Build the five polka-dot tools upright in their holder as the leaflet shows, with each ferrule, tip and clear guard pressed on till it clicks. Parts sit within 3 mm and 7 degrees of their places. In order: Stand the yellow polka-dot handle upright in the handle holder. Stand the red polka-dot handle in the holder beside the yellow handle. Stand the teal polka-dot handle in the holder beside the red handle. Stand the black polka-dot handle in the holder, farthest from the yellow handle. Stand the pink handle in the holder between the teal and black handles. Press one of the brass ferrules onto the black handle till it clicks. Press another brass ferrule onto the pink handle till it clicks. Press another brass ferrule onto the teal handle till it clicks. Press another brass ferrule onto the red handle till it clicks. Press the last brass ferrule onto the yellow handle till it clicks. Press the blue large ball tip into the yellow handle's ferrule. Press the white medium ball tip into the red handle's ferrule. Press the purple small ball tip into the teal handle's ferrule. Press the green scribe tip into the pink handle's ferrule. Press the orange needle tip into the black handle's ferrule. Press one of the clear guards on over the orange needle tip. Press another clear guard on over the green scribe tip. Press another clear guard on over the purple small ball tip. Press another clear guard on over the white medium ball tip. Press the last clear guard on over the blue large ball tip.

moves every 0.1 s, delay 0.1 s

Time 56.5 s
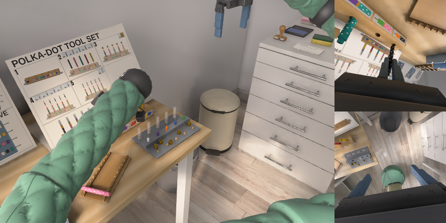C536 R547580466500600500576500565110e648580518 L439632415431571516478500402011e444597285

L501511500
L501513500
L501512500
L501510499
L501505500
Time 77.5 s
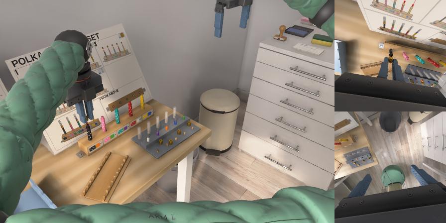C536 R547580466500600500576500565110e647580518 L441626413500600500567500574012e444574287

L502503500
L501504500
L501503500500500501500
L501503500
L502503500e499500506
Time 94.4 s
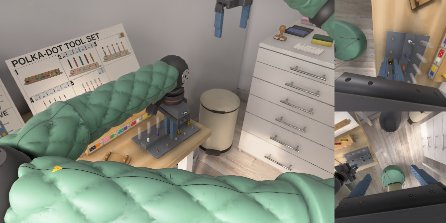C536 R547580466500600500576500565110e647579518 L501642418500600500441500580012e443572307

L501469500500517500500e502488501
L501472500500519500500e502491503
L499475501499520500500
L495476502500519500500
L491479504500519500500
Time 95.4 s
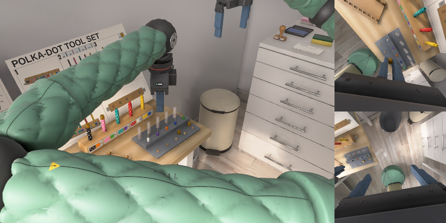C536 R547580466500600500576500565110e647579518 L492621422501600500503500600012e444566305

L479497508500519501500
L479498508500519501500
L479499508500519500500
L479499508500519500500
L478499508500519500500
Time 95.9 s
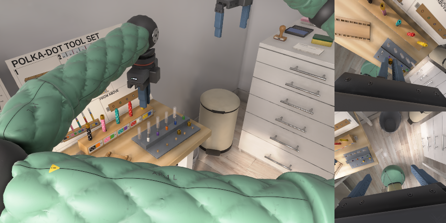C536 R547580466500600500576500565110e647579518 L480621426501600500537500593012e444567305

L478498508500519501500e499503506
L474498509500518501500e499504508
L470499511500516501500e499505509
L468503512500512500500e499506511
L470506512500507500500e499507512
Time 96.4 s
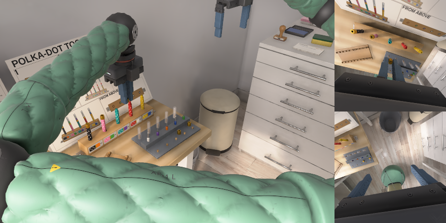C536 R547580466500600500576500565110e647579518 L466621431500600499565500576012e444569307

L480509509e499507511
L490510505e499507509
L497506502
hold
hold
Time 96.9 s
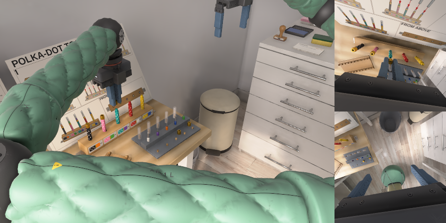C536 R547580466500600500576500565110e647579518 L458626435500600499567500574012e443571309

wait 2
L501500500
L502502500
L502503500501500501500
L502503500
L502503499
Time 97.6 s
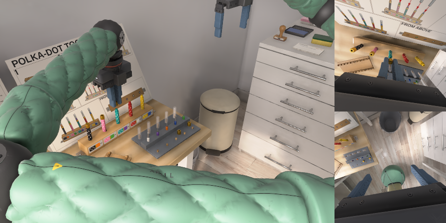C536 R547580466500600500576500565110e647579518 L458627435500600500567500574012e443572309

L502503500
L502504500
L501504500
L501503499
L501503500
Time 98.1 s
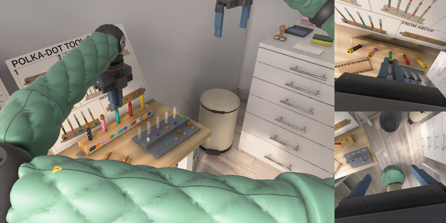C536 R547580466500600500576500565110e647579518 L458630435500600500567500574012e443573309

L502503500
L502504500
L501504500
L501503500
L501503500
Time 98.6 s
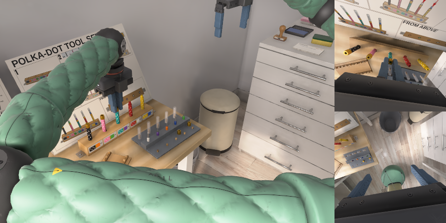C536 R547580466500600500576500565110e647579518 L458632435500600500567500574012e443574309

hold
hold
L501500500
L501499500501500500514
L501499500501500501509
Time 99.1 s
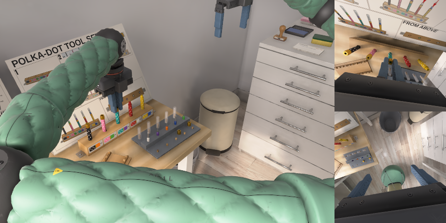C536 R547580466500600500576500565110e647579518 L458632435500600500567500574012e443574309

hold
hold
L502497500500500500500
L502491500
L503485500e501494506
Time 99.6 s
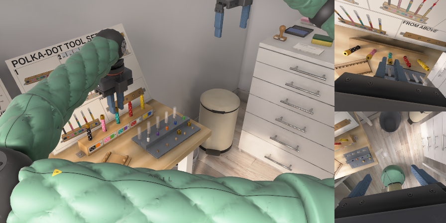C536 R547580466500600500576500565110e647579518 L458632435499600501567500574021e443574308

L511482499
L521484498
L534489497500499500500
L545494497
L550498496
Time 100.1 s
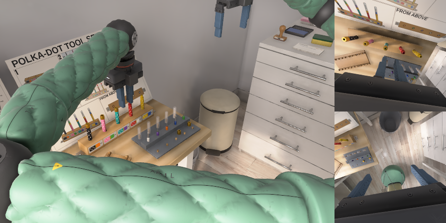C536 R547580466500600500576500565110e647579518 L469626434499600501567500574021e443571309

L553499496499499499500e501496516
L554499496e502494520
L554499496
L551503496500499500500
L545509497
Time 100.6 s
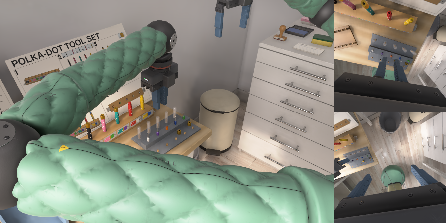C536 R547580466500600500576500565110e647579518 L495626432499600501566500575021e444568315

L534517498
L521523498
L511522498e499510508
L505516499
L502506500
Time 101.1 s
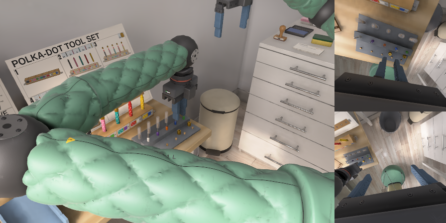C536 R547580467500600500576500565110e647580518 L508636431499600500565500576021e444571322

hold
hold
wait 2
L500508499
L500517499499500499500
L501524499
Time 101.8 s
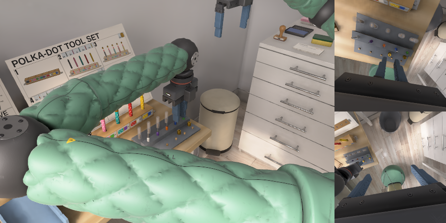C536 R547580466500600500576500565110e647579518 L508638431499600501565500576021e444572322

L501524499500500500500
L501522499
L501517499
L501510500
hold
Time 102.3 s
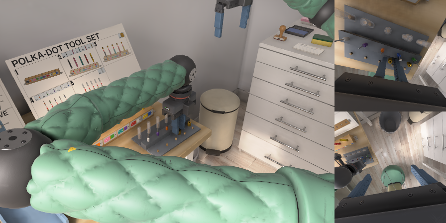C536 R547580466500600500576500565110e647579518 L508650430500600500565500576021e444579323

L501500500
L501499500500500500479e500499503
hold
hold
hold
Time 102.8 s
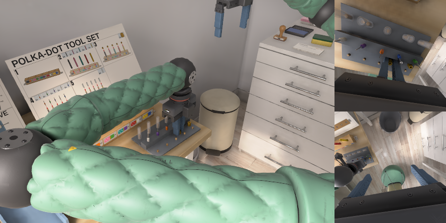C536 R547580466500600500576500565110e647579518 L508652430500600500565500576012e444578323

L501497500
L501492499
L501486499
L501480500
L501473500
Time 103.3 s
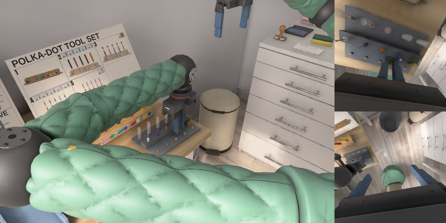C536 R547580466500600500576500565110e647579518 L508648430500600500565500576012e444577323

L501463500
L500455500e502482499
L496453502500501500500e503481500
L489457504e503482499
L476467508500501500500
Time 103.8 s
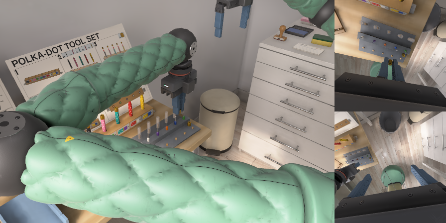C536 R547580466500600500576500565110e647579518 L506628431500600500566500575012e444569321

L464478512
L455488515500501500500
L452496516
L450499517500501501500e499505503
L451500517e500504507
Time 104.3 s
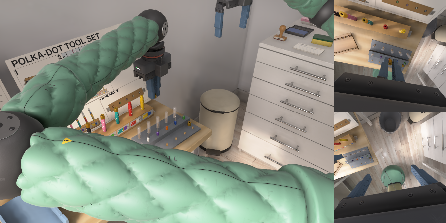C536 R547580467500600500576500565110e647580518 L485621438501600500567499574012e445567319

L459502515e500505509
L467506512
L480509508
L491510505
L498507502
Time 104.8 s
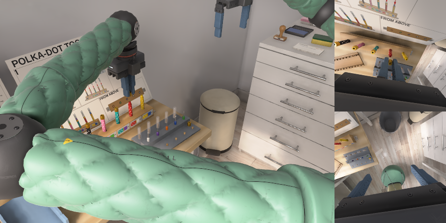C536 R547580466500600500576500565110e647579518 L467624445501600500567500574012e444569320

hold
hold
hold
L501498500
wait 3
L502499500
L502501500
L502503500
